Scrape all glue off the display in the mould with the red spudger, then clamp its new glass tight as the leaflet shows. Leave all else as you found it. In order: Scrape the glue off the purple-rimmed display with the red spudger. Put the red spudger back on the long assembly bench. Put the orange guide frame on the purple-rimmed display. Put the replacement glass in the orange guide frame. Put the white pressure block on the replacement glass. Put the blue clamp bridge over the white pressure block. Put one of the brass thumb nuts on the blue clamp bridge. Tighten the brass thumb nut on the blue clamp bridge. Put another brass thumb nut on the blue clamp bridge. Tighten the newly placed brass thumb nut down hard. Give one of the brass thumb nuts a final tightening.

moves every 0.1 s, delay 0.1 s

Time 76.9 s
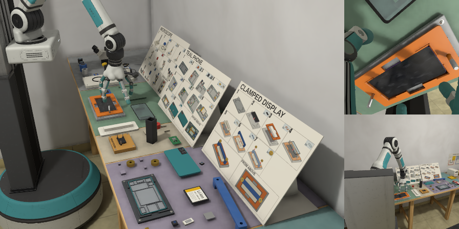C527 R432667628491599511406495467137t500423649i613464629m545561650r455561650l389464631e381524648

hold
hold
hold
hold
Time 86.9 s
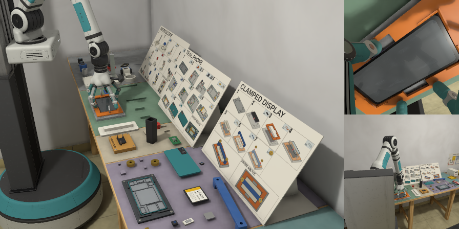C527 R417677631500600500407500464095t500446646i609465632m533546647r467546647l395466636e378522650

R499475500
R499476500i501500499l496498497
R499482500i501500499l493497493
Rl494498494
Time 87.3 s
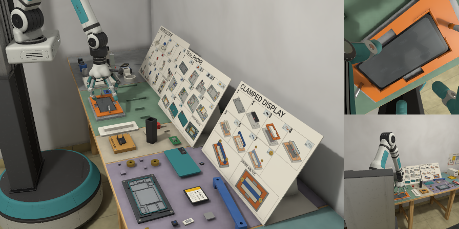C527 R417667631500600500407500464093t500446646i611464630m532544647r468545647l393465635e371516653

R499498500
hold
hold
R500497496499496498500t500503500m498497500r502497500
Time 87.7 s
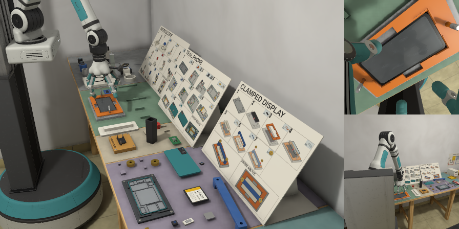C527 R417665631500600500407500464093t500446646i612464630m532544647r468544647l388463629e369515654

R501495492498492496500t500507500m496494500r504494500
R501493488496487495500t500510500m494492500r506492500
R501491485495483494500t500511500m493491500r507491500
R500490483494481494500t500511500m493491500r507491500
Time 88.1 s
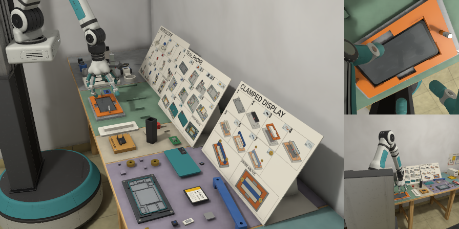C527 R418663628505600497412503453081t500452647i612464629m529540647r471540647l388463629e367514654

R501489482492480493500t500511500m493490500r507490500
R501489482491479494500t500511500m493490500r507490500
R501489482491479495500t500505499m497496499r503496499l500500501
R502491482490480495500t500516494i496501503m491488495r509488495l503501503
